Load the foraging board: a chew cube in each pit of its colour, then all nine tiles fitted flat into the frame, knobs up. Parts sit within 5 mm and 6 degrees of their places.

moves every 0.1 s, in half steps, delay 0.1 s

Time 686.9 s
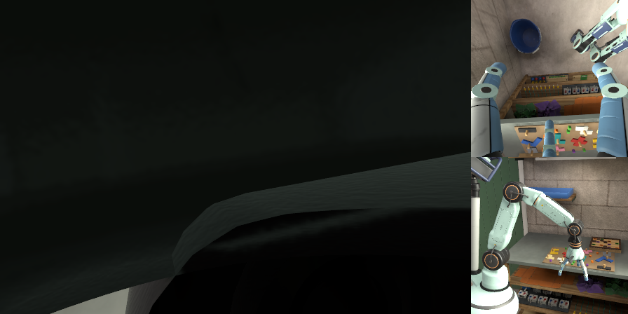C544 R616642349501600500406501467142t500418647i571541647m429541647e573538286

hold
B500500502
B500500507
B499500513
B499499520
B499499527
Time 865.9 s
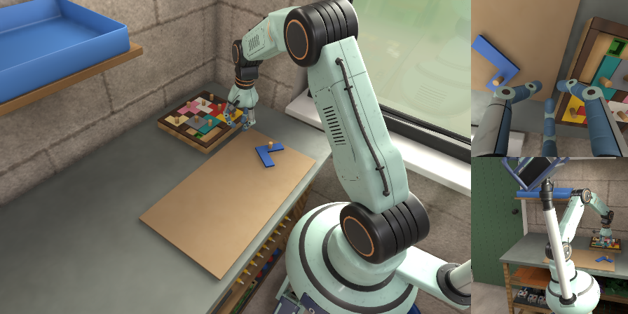C544 R520664461499600501436499577029t500477647i520511647m481511646e545556391

R588508468499480498500
R568512476497486499500
R544516485
R522518491499498498500
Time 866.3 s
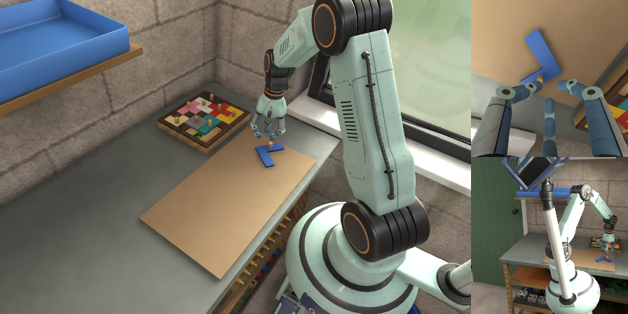C544 R540666453499600501424499565029t500477647i520511647m481511646e554549387

R507512497
R502506499
hold
hold
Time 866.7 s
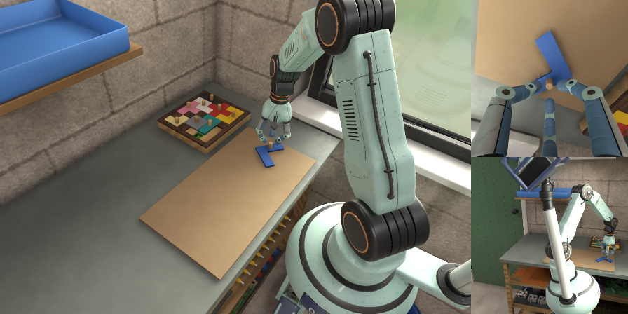C544 R543669452500600500424500565029t500477647i520511647m481511646e555549388

hold
R500512500
R500522500t500502499i498499499
R500528500t500505498i494497497m504497498
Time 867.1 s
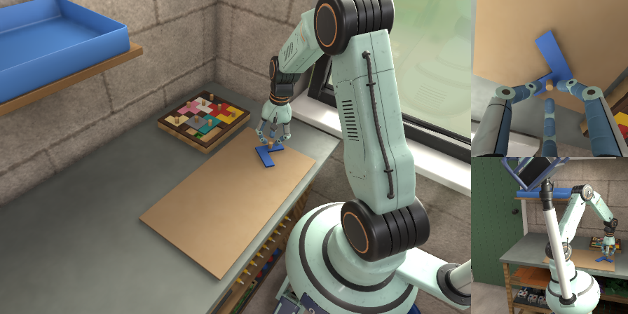C544 R543672452500600500424500565029t500478647i520511647m481511646e555550389

R500528500t500505500i495498500m503498501
R500518500m503498501
Rt500503501i498499501m502499501
Rt500505500i496498500m504497500
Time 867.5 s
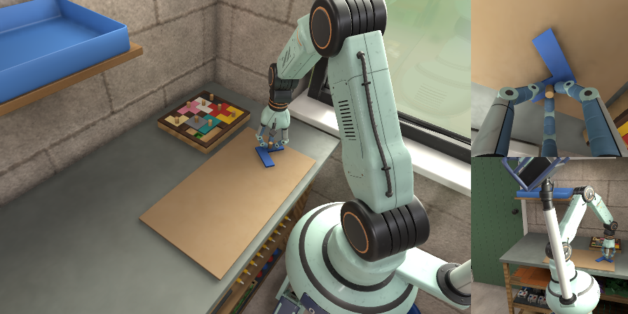C544 R543675452500600500424500565020t500482647i515509647m484509647e554552391

Rt500505500i496497500m505497500
Rt500505500i496497500
Rt500505500i496497500m505497500
Rt500503499i496498498m504498498
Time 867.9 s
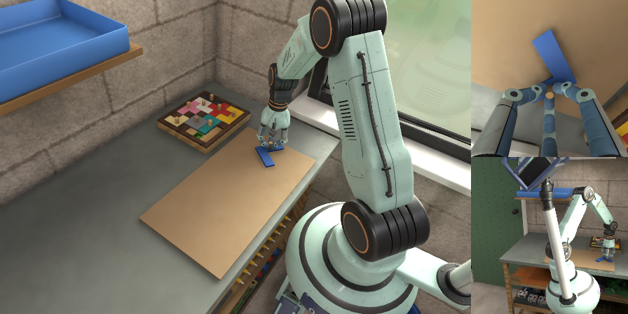C544 R543675452500600500424500565012t500487647i512507647m487507647e554552391

Rt500508495i489493493m512494493
Rt500514491i482489487m518490487
R500498500t500516490i480488486m520488486
R496488500t500515491i481489487m519489487
R489478500500496500500t500515492
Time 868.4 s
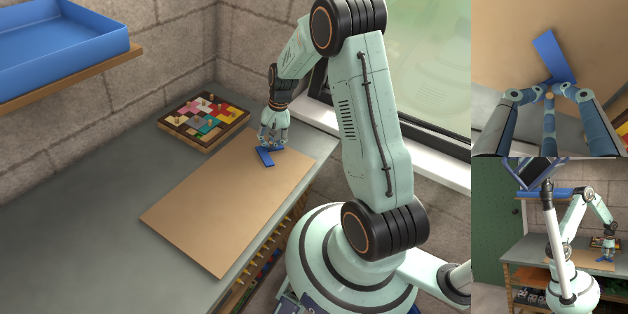C544 R543675452500600500424500565008t500489646i511506646m489506646e554552391

R475476503500486500500
R461480504500474500500
R450484504500460500500
R446486506500450500500
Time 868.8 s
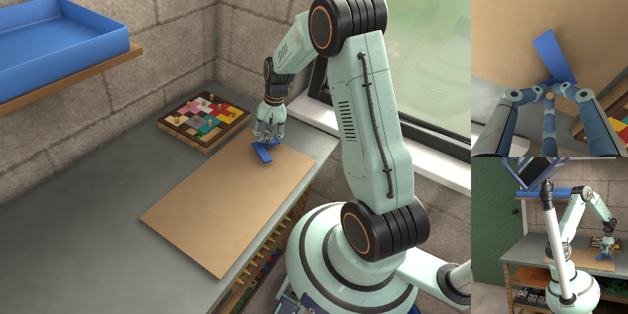C544 R538671453500600500417500556008t500489646i511506646m489506646e552551389

R446488506500446500500
R448488505501444502500
R453490505501446502500
R455492505500444500500
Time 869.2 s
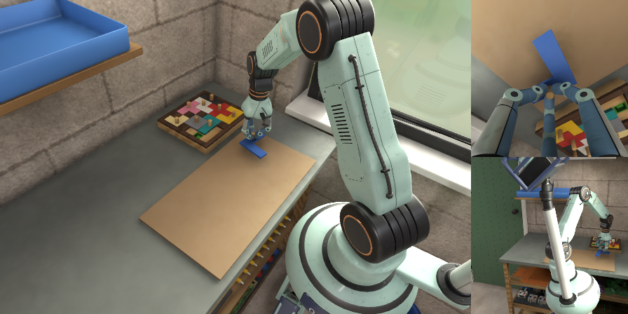C544 R526668454500600501402500520008t500489646i511506646m489506646e547553388

R455492505500444500500
R457490504500444500500
R457490504501444502500
R457492504501446502500
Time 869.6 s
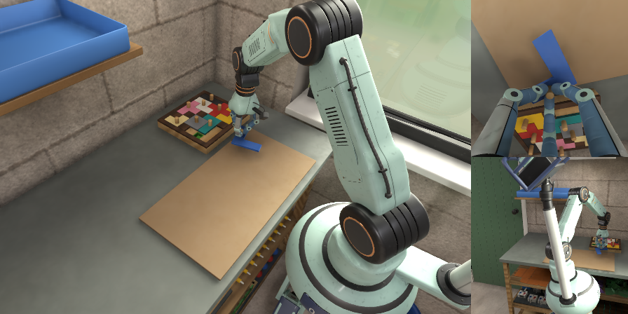C544 R517666455500600501403500477008t500489646i511506646m489506646e543555388

R457492504500444500500
R457492506500444500500
R457492504500446500500
R455492505500444500500
